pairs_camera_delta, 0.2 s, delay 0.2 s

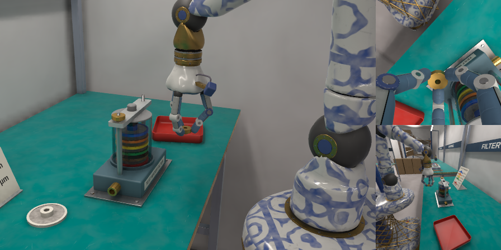R -6 5 850, -4 93 37, -100 -3 -4, 23, tips 0 -21 146, 17 9 146, -17 10 146. Base. Camera 475, 5 -93 -36

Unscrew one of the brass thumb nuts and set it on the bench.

position x=+0 y=+78 z=+27 rotation rx=-0.4 ry=+7.0 rz=+2.7 grip=-15 thumb thumb_x=+0 thumb_y=+14 thumb_z=-6 index index_x=-18 index_y=-10 index_z=-10 middle middle_x=+17 middle_y=-11 middle_z=-9 | base forward=+0 left=+0 turn_left=+0.0
